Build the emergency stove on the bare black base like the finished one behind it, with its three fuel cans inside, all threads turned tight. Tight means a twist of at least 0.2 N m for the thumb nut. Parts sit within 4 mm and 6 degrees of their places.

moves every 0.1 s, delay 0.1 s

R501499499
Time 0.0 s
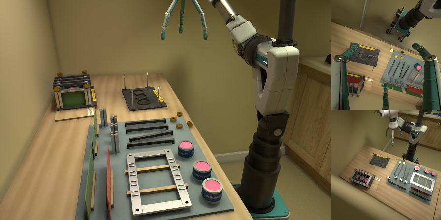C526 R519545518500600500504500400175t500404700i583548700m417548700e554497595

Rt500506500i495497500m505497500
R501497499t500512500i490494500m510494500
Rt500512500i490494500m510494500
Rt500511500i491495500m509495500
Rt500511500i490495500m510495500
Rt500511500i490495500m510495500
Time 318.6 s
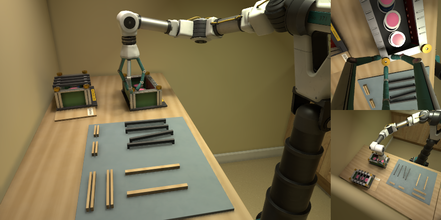C526 R463605516501600500591499458036t500476699i521512700m479513700e544545552

R501498499500423501500
R502499499500423501500
R501498499500422500500
R501498499500422500500
R502498499500422500500
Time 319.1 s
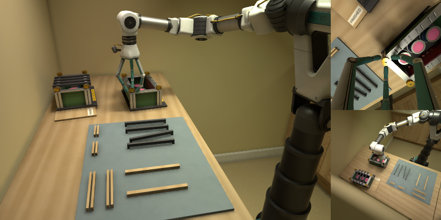C526 R463604516500600500571500571036t500476699i521512700m479513700e544542553

R502498499500422500500
R502498500500422500500
R501499499500423500500
R501499499499423500500
R501498499499423500500
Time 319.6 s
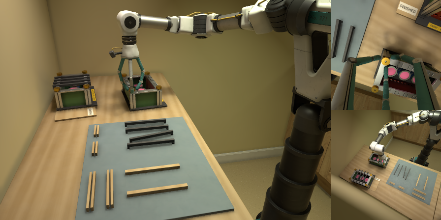C526 R463604516500600500478500598036t500476699i521512700m479513700e544540554

R502498500500422500500
R502499500500422500500t500505500i495497499m505496499
R502499499500422500500
R501498499500436500500t500505500i495497500m505497500
R501498499500459500500t500505500i496498500m504498500
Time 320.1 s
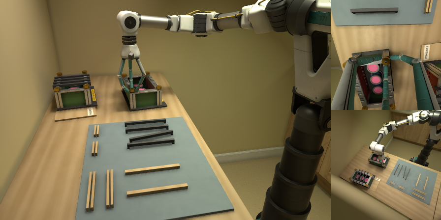C526 R463604516500600500403500524027t500480699i518510699m482510699e544538554

Rt500505500i496498500m504498500
Rt500501500i499499500m501500500
Rt500504499i494495498m507497498
Rt500508497i489492496m512494496
R501499499500504500500t500511496i485490494m516493494
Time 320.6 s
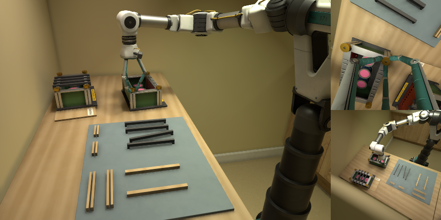C526 R463604516500600500401500488022t500483700i515509700m485508700e544538554

R501498499500525500500t500511496i486491494
R501498499500549500500
R501498498500567500500m513493495
R501498498500574500500
R501498498500577501500
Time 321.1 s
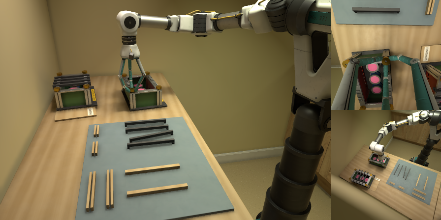C526 R463605516501600500409501541020t500483699i515508699m486508699e544539554

R501498499501577500500
R501498499501578500500
R501498499500578500500e499508497
R501498499500578501500
R501498499500578501500
